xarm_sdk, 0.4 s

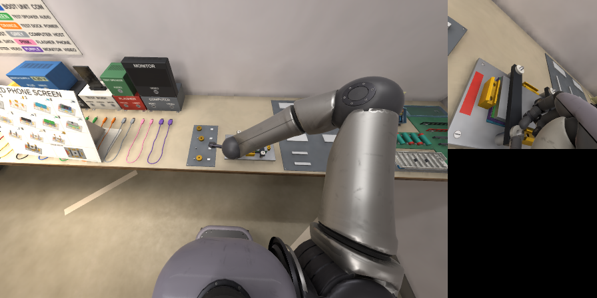R 454 -53 42, 0 0 -100, 87 -50 0, 6, tips 14 25 90, 15 50 91, 6 38 54, -8 35 49. Base. Head 2 58. Camera 120 2 598, 53 2 -85, 4 -100 0
arm.set_servo_cartesian([453.9, -53.1, 41.6, 179.9, -0.1, 60.1])
arm.set_gripper_position(66)
arm.move_thumb(14.4, 25.2, 90.3)
arm.move_index(15.1, 50.4, 91.3)
arm.move_middle(5.7, 37.7, 53.8)
arm.move_ring(-8.2, 34.7, 48.6)
base.move(0.0, 0.0, 0.0)
head.move(2.4, 57.9)

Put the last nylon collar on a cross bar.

arm.set_servo_cartesian([453.8, -53.2, 41.6, 179.9, 0.0, 60.1])
arm.set_gripper_position(109)
arm.move_thumb(14.4, 22.0, 90.4)
arm.move_index(15.0, 53.5, 91.4)
arm.move_middle(5.7, 37.7, 53.7)
arm.move_ring(-8.2, 34.7, 48.5)
base.move(0.1, -0.1, 0.0)
